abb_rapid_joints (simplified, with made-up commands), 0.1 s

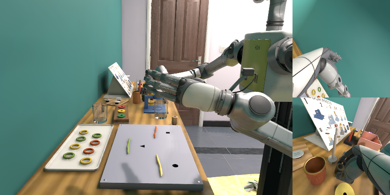R joints 12 66 -27 109 21 -85 125, 587 -566 40, 37 5 -93, 13 -99 0, 22, tips 16 32 134, 27 70 136, 6 69 135, -11 47 60. L joints -9 46 5 131 8 -13 130, 547 366 326, 59 -79 17, -78 -61 -13, 104, tips 9 10 133, 25 -112 135, 7 -113 135, -11 -113 131. Torso joints 739. Camera 618 952 417, -3 -97 -25, -100 2 2
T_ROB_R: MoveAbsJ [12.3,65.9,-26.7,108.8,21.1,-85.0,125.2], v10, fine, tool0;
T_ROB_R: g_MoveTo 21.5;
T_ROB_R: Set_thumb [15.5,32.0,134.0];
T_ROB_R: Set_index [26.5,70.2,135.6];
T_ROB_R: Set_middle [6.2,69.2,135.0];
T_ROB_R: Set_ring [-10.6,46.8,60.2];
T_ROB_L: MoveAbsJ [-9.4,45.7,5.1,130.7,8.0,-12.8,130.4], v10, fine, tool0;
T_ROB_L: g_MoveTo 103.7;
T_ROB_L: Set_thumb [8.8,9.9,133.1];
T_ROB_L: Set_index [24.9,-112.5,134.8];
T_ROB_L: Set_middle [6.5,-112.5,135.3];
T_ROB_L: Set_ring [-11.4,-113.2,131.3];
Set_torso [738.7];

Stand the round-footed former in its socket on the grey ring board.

T_ROB_R: MoveAbsJ [12.7,66.8,-25.6,110.2,22.5,-86.4,124.8], v60, fine, tool0;
T_ROB_R: g_MoveTo 6.5;
T_ROB_R: Set_thumb [16.5,52.7,127.0];
T_ROB_R: Set_index [23.6,58.1,131.5];
T_ROB_R: Set_middle [6.6,60.3,131.9];
T_ROB_R: Set_ring [-10.6,46.9,60.2];
